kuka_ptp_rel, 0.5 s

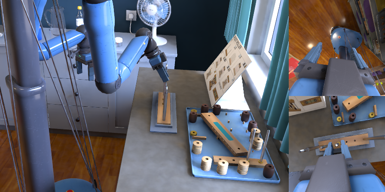R joints -27 4 111 -28 -101 59, 490 -123 174, 37 -32 -87, -65 -76 0, 28. L joints 6 -29 132 0 -103 0, 256 233 107, 0 0 -100, 10 -100 0, 94. Torso joints 785. Base. Camera -476 -1188 832, 55 69 -47, 80 -60 4

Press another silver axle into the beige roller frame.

R: PTP_REL {A1 8.46, A2 -3.06, A3 11.06, A4 1.71, A5 -3.78, A6 -10.49}
L: PTP_REL {A1 -0.14, A2 0.00, A3 0.02, A4 -0.02, A5 -0.02, A6 0.13}
